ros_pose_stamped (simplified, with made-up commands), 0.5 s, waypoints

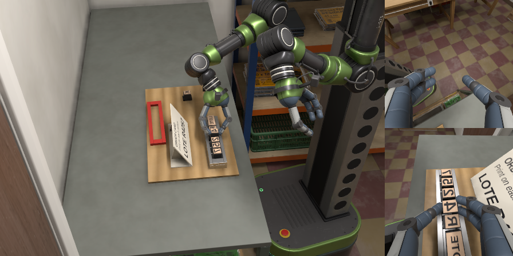R 482 83 68, 25 65 -72, 96 -23 12, 22, tips 0 -18 145, 12 21 147, -12 21 147. L 320 390 321, -49 39 -78, 67 74 -5, 50, tips 0 34 145, 12 -33 147, -12 -32 147. Base. Camera 864 1147 1116, -20 -71 -68, -96 29 -2
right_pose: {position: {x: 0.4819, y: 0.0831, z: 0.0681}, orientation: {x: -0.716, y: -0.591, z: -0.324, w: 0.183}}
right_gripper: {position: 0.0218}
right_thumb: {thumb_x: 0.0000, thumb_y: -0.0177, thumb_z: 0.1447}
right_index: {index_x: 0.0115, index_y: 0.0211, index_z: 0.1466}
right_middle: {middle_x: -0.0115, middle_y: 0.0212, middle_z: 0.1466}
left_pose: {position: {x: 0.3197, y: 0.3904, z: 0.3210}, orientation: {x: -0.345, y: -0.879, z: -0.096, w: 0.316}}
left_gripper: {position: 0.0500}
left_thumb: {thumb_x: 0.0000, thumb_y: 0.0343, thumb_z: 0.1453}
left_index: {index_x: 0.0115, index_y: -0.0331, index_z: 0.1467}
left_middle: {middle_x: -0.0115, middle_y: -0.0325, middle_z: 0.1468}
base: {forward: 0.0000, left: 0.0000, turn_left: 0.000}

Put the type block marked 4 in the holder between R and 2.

right_pose: {position: {x: 0.4839, y: 0.0853, z: 0.0615}, orientation: {x: -0.737, y: -0.595, z: -0.265, w: 0.179}}
right_gripper: {position: 0.0072}
right_thumb: {thumb_x: 0.0000, thumb_y: 0.0020, thumb_z: 0.1364}
right_index: {index_x: 0.0115, index_y: 0.0032, index_z: 0.1397}
right_middle: {middle_x: -0.0115, middle_y: 0.0034, middle_z: 0.1397}
left_pose: {position: {x: 0.3194, y: 0.3907, z: 0.3210}, orientation: {x: -0.345, y: -0.879, z: -0.096, w: 0.316}}
left_gripper: {position: 0.0498}
left_thumb: {thumb_x: 0.0000, thumb_y: 0.0339, thumb_z: 0.1460}
left_index: {index_x: 0.0115, index_y: -0.0333, index_z: 0.1467}
left_middle: {middle_x: -0.0115, middle_y: -0.0326, middle_z: 0.1468}
base: {forward: -0.0001, left: -0.0001, turn_left: 0.000}
